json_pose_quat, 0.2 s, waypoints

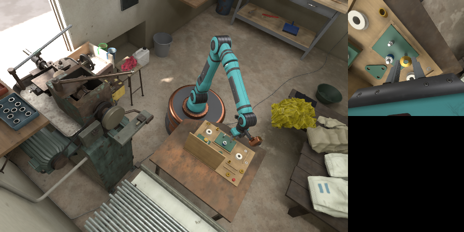R 433 444 893, 0 0 -100, -86 51 0, 31. Base. Camera 1303 383 2077, -52 -25 -82, -58 80 13
{"arm": {"position": [0.433, 0.444, 0.893], "rotation": [0.001, 0.495, -0.869, 0.000], "gripper": 0.031}, "base": [0.000, 0.000, 0.000]}

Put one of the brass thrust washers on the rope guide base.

{"arm": {"position": [0.433, 0.444, 0.858], "rotation": [0.001, 0.495, -0.869, 0.001], "gripper": 0.027}, "base": [-0.001, 0.001, 0.000]}
